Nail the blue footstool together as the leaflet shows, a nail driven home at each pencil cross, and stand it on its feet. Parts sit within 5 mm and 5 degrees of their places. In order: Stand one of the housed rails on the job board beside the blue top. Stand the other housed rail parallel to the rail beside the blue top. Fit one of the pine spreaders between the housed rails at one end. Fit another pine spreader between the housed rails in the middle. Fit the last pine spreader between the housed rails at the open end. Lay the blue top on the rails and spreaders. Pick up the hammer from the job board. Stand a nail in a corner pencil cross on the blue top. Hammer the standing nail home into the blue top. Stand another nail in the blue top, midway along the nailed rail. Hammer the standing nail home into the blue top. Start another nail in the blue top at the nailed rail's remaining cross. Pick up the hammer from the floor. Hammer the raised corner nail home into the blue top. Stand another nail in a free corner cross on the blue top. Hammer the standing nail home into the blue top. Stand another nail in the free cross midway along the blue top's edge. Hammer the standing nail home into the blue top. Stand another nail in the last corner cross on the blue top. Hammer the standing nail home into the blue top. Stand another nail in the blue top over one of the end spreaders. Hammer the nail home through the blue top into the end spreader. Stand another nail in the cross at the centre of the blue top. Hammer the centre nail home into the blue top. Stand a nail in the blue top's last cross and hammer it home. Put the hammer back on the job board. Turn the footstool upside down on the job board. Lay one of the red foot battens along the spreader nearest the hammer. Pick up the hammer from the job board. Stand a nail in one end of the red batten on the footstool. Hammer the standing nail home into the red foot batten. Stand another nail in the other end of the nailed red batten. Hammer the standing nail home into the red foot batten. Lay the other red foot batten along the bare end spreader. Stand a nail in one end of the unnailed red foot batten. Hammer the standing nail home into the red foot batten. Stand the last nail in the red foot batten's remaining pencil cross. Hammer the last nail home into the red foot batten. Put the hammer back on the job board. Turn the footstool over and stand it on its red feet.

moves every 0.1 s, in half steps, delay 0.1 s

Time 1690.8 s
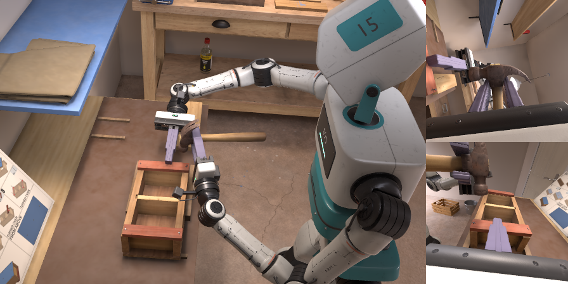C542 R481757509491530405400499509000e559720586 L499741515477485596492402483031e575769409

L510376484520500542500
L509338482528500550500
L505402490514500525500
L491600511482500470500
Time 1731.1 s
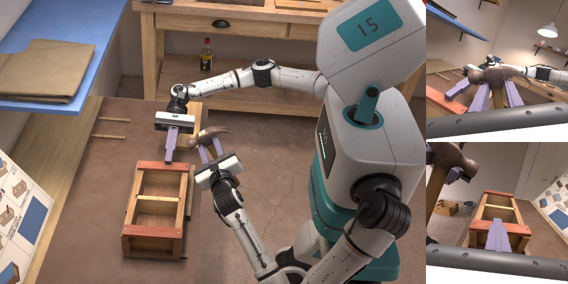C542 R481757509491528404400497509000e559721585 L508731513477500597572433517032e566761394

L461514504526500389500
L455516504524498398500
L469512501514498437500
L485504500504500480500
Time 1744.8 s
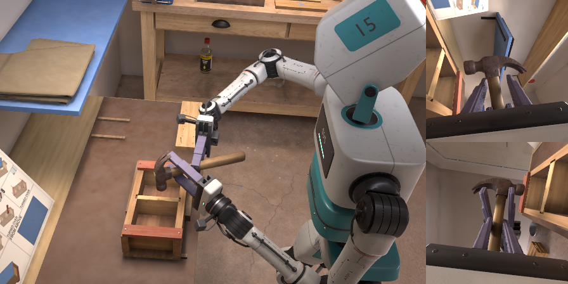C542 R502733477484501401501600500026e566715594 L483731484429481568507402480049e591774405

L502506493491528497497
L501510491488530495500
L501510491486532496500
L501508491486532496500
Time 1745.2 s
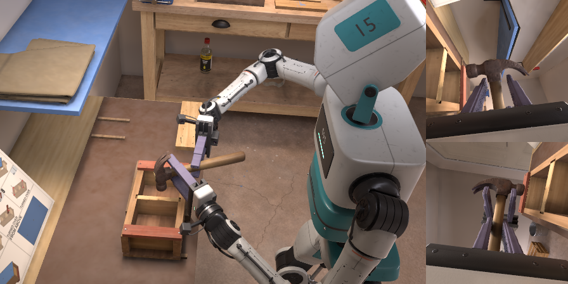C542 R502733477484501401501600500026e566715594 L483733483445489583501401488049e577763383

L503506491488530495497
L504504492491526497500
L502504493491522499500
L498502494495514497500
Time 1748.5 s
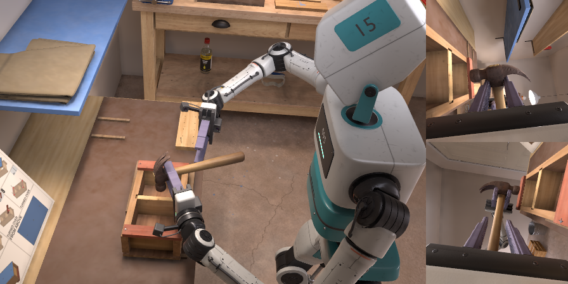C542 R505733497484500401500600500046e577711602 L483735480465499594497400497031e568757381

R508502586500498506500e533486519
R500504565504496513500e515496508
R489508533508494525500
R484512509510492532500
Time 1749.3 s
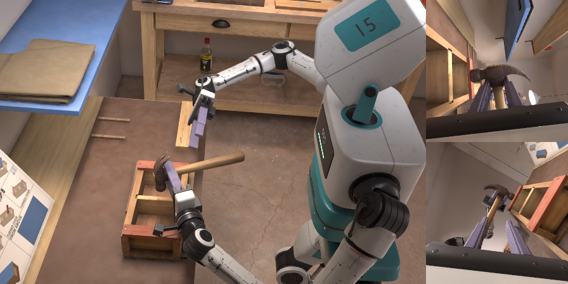C542 R501737512491506401464593509046e576712601 L483735480465499594497400497031e568757381

R483512505509492535500
R483512505509492535500
R482514504511492534500
R480514504511494534497
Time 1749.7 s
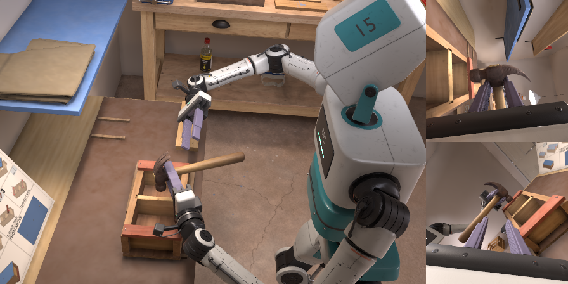C542 R497740513495512401440579512046e571713598 L483735480465499594496400497031e568757381

R483512505510494532500
R483514505510492532500e481496487
R481514506511492534491
R480514504511492534481
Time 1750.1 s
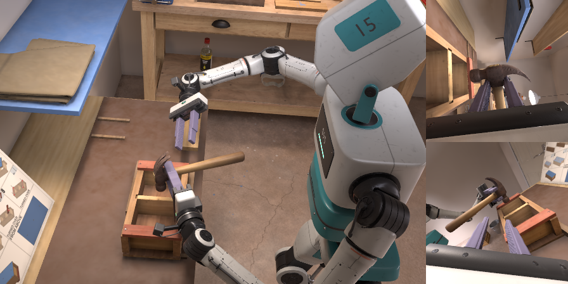C542 R493743514497519402421560514034e567713595 L483735480465499594497400497031e568757381

R480514504511494534500
R481514506510492532500
R481514506510492532500
R480512504511494534500
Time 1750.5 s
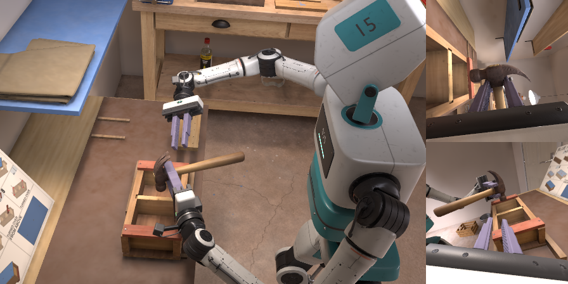C542 R488746515497526403408537513024e563714592 L483735480465499594496400497031e568757381

R483514505511494534500
R481514506509492535500
R479514507510492532500
R482512504509494529500
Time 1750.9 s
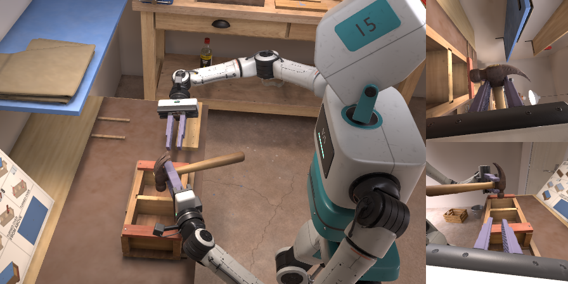C542 R484750516495532405401512509024e561715590 L483735480465499594496400497031e568757381

R487508504507496523500
R492506502505496515500 L507494510
R496502501502498508500 L517492528501502502500
L528488550499506503500
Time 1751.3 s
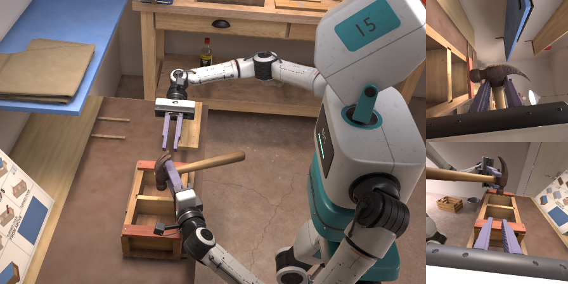C542 R482751517494535406400499506024e560715589 L484735483466499594497400497031e568758381

L536484568499508503500
L544482580499508503500
L548482584499508503500
L547482582499510503500
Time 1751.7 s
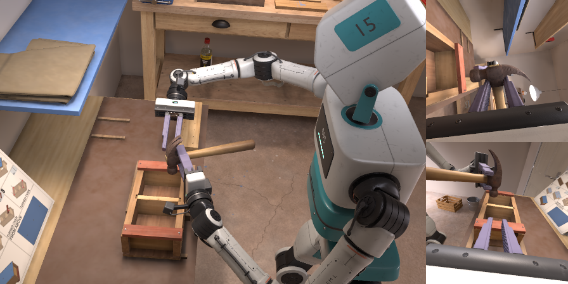C542 R482751517494535406400499506024e560715589 L493732500471500596498400499031e564758387

L544488578499510503500
L534502561499506503500
L521518533
L510522512501502502500
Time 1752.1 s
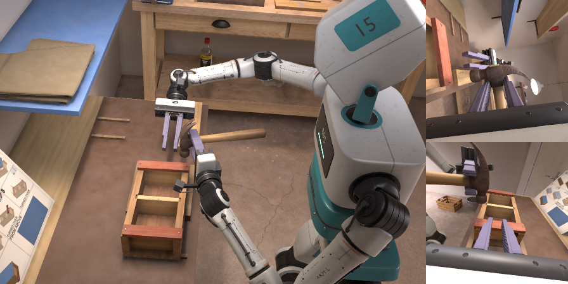C542 R482751517494535406400499507024e560715589 L500732513476500597500400500031e562759393

L503512501
hold
hold
R500506487500502500490
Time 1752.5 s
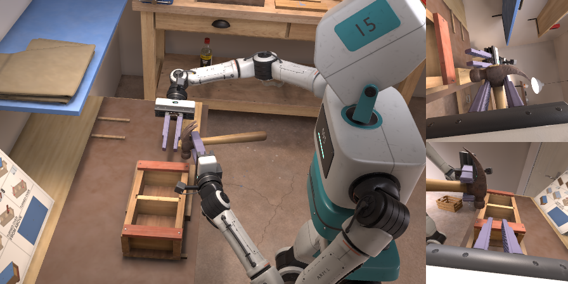C542 R482751517494535406400499507024e560715589 L500734513477500597501400500031e563759394

R498514475499502498483
R497518470
R497518471498502501476e491504492
R500518479e494504495
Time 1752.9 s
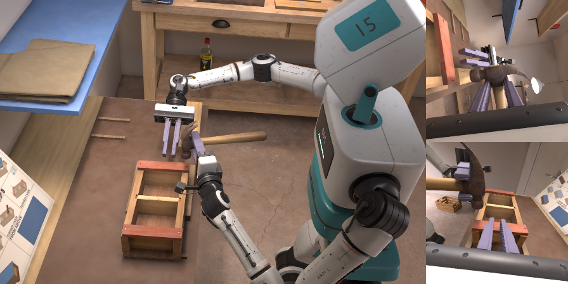C542 R481755511493534406400500508000e559716587 L500734513477500597501400500031e562759394

R500516487
R500518494
R499520498
R501522502
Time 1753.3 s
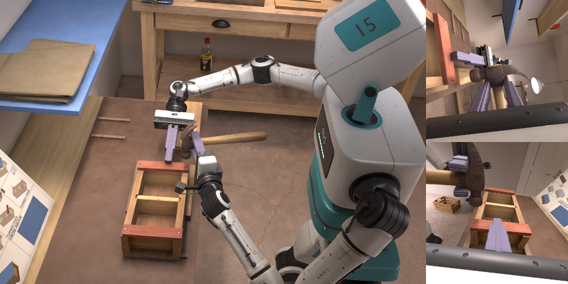C542 R481757509492533406400499508000e558718586 L501734513477500597501400500031e562759394

R503532501
R503542501
R505550503
R506552505509500495500
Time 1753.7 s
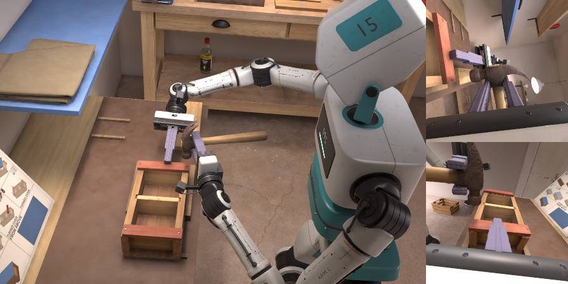C542 R481757509491529405400498508000e558720585 L501734513477500597501400500031e563759394

hold
hold
L494470500518502517500
L492442496536502533500
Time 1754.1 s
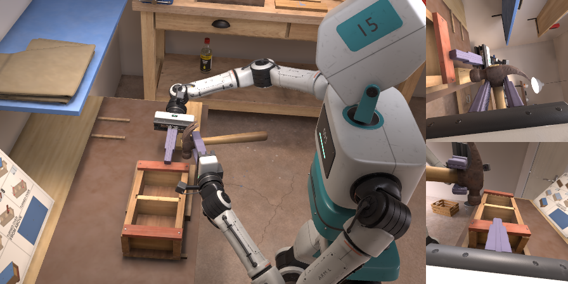C542 R481757509491529405400498509000e558720585 L501731513478494597506400495031e564761395

L492456494527500525500
L492500501508500504500
L486630515480500462500
L481740525461500430500
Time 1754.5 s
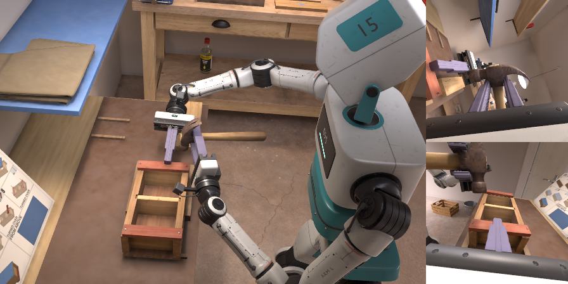C542 R481757509491529405400498509000e558720585 L500737513478489597505401490031e568764399

L492578507490500480500
L507376481518500545500
L504342480526498548500e495500510
L502422493510500518500e487492500
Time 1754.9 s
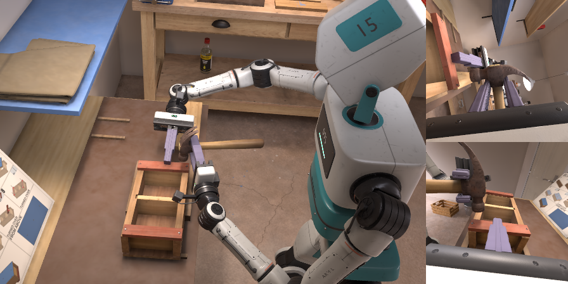C542 R480757509491528405400498509000e558720585 L500727512479480596516403483031e568765401

L490620514478500465500e500496479
L479738526461500430500e497494478
L492576507489500478500e504500492
L508374485515500539500e497500503
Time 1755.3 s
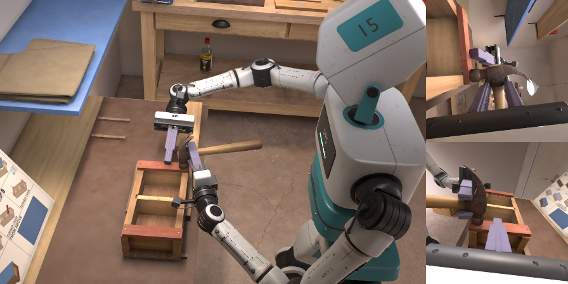C542 R481757509491529405400498508000e558720585 L499746515477495597495400494031e568764399

L505340482526500548500e496502514
L501424491512500519500
L489620512483500466500
L481738525462500432500
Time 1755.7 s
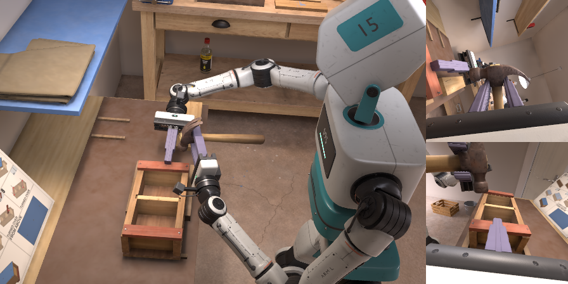C542 R481757509491529405400498509000e558720585 L500737513478489597505401490031e567764399

L492574507490500480500
L507376483517498541500
L504338480528500548500
L503420491512500519500e490496503
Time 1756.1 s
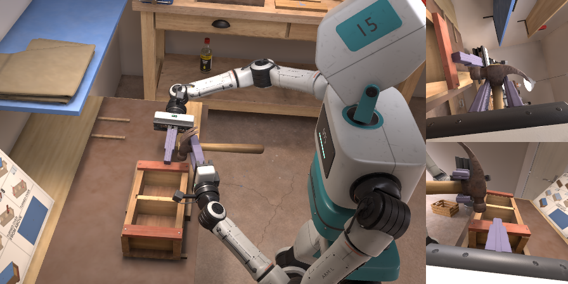C542 R481757509491528405400498509000e558720585 L500728512479482596515402485031e568764401

L490618514481500466500e502498480
L479736526462500432500e498494480
L490574507490500480500e505500494
L510370484517498541500e499500504
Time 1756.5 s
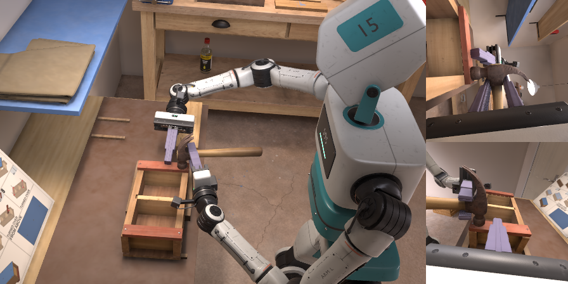C542 R481757509491529405400498508000e558720585 L500747515477496597495400495031e568764399

L503334478526498548500e497502511
L503424491512500519500e494498506
L488620514481500466500e501498485
L479738526462500432500e496494480
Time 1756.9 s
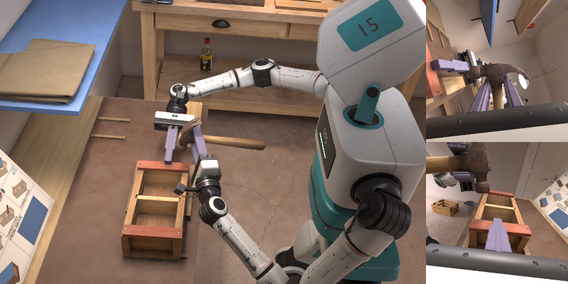C542 R481757509491529405400498508000e558720585 L500737514477489597506401490030e568764399

L489576506489500478500e502500493
L504374480517500541500e500502506
L501362483512500532500e476482484
L504462501483500493500
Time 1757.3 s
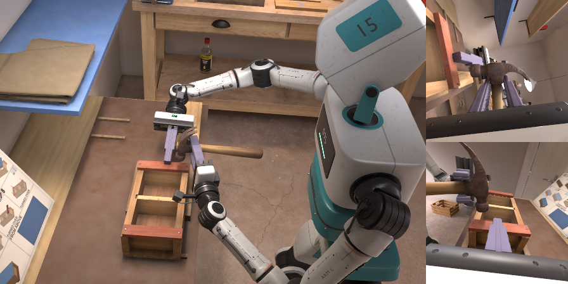C542 R480757509491528405400498509000e558720585 L500730513478488597509401490030e565762397

L499530504478500478500
L494514502
hold
hold
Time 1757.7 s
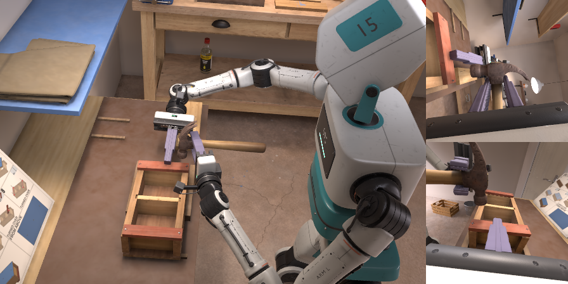C542 R481757509491529405400498508000e558720585 L500734513477500597500400500030e560757392

hold
hold
L494502502
L492502501
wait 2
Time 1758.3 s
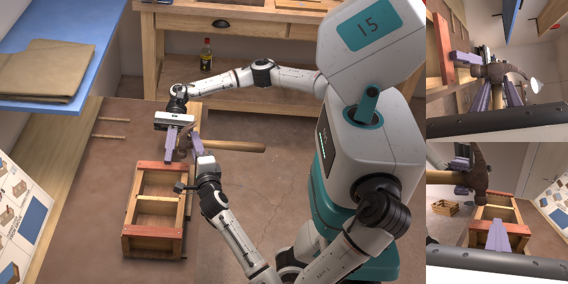C542 R481757509491529405400498509000e558720585 L500734513477500597500400500030e560757393

L496502501
hold
L504494501496498520500
L523476501487498565500
L535466499479498599500
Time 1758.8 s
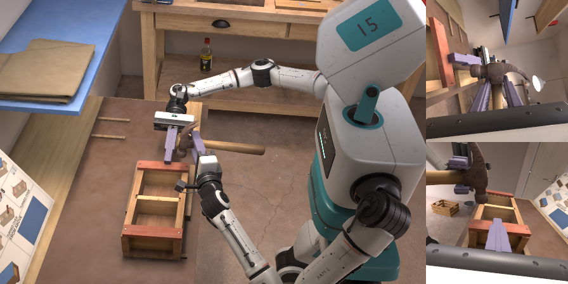C542 R481757509491528405400498509000e558720585 L502732513476499597522403504030e561757391

L531470499478498610500
L521476500478498610500e493484477
L517482501478498608500
L512486498482498588500
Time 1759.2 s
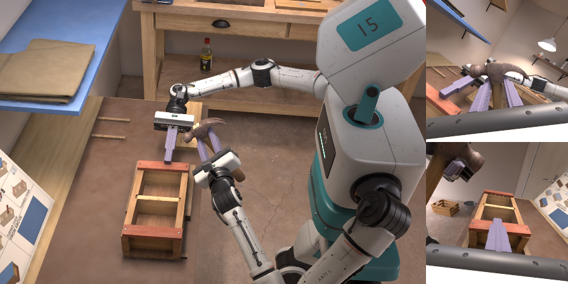C542 R481757509491529405400498509000e558720585 L509726513477496597586453519030e560754386

L502494499491500545500
L496500501497500511511
hold
hold
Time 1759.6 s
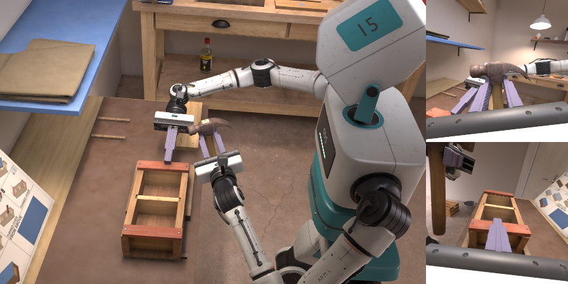C542 R481757509491529405400498509000e558720585 L510725513477496597594473521030e559753385

hold
hold
hold
L496500501500500500460
